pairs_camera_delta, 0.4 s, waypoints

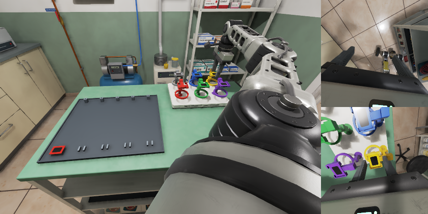R 300 -190 695, -3 69 73, -7 -73 68, 46. L -517 268 16, 0 77 64, 57 -53 63, 110. Base. Head -55 40. Camera 1284, 0 -77 -64

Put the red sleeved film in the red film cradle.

R: position x=-6 y=-9 z=-14 rotation rx=+0.0 ry=+0.0 rz=+0.0 | L: position x=+0 y=+0 z=+0 | base forward=+0 left=+0 turn_left=+0.0
